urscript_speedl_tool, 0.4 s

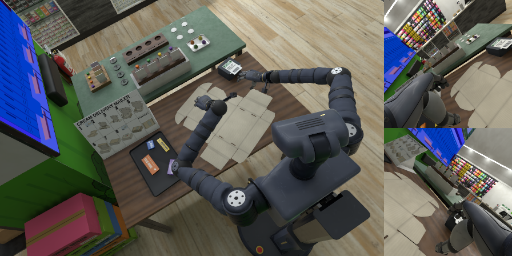R 100 1194 932, -38 90 22, -78 -44 46, 77, tips 15 2 125, 21 93 126, 4 94 125, -12 94 122, -28 95 107. L -120 1028 676, -11 98 14, 57 18 -80, 73, tips 15 -3 125, 21 -90 125, 4 -93 125, -12 -91 122, -28 -96 107. Base. Camera 2111, -17 86 48, 98 19 0

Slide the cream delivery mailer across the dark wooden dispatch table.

speedl(in_tool([0.004, 0.004, 0.016, 0.00, 0.00, 0.00]), a=5) # right
rq_move(125) # right
set_thumb([0.000, 0.031, 0.001]) # right
set_index([0.000, -0.026, 0.001]) # right
set_middle([0.000, -0.028, 0.000]) # right
set_ring([0.000, -0.028, 0.000]) # right
set_little([-0.001, -0.026, 0.001]) # right
speedl(in_tool([-0.120, 0.081, 0.224, 0.37, -0.04, -0.19]), a=5) # left
rq_move(154) # left
set_thumb([0.000, -0.041, 0.000]) # left
set_index([0.000, 0.044, 0.000]) # left
set_middle([0.000, 0.042, 0.000]) # left
set_ring([0.000, 0.043, 0.000]) # left
set_little([0.000, 0.048, 0.004]) # left
set_base([0.000, 0.000, 0.000])
